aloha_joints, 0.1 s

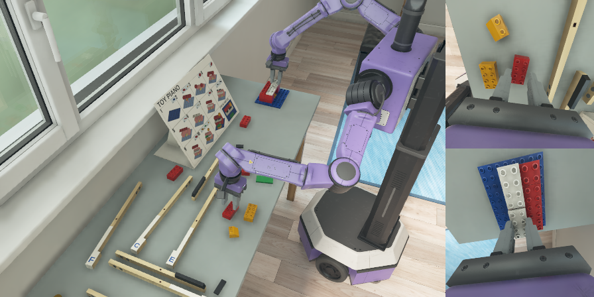R joints 120 1 30 78 -18 -61 133, 561 -73 805, 0 0 -100, 98 22 0, 24. L joints 148 121 47 88 -74 -122 -66, 312 666 783, 0 0 -100, 100 10 0, 33. Torso joints 659. Base. Camera -163 1350 1763, 44 -60 -66, -81 -59 -1
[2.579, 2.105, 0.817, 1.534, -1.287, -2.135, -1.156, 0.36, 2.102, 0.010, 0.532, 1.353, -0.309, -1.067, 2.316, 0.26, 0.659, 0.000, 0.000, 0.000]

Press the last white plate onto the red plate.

[2.579, 2.105, 0.817, 1.534, -1.287, -2.135, -1.156, 0.36, 2.096, 0.006, 0.530, 1.350, -0.311, -1.061, 2.317, 0.00, 0.659, 0.000, 0.000, 0.000]
